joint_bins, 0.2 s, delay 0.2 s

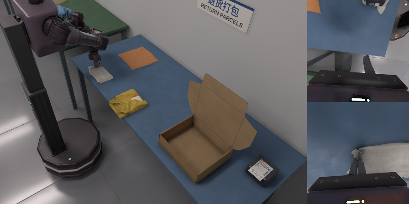R joints 57 -7 -97 60 -71 -27 154, 385 94 816, 0 -1 -100, 1 -100 1, 3. L joints -6 -5 16 114 6 -103 -112, 411 304 927, 9 -6 -99, -100 -1 -9, 33. Torso joints 849. Base. Camera -287 -1461 2042, 45 55 -70, 80 -61 4

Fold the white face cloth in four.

128 149 135 154 136 130 125 0 128 128 128 128 128 128 128 77 128 128 128 128
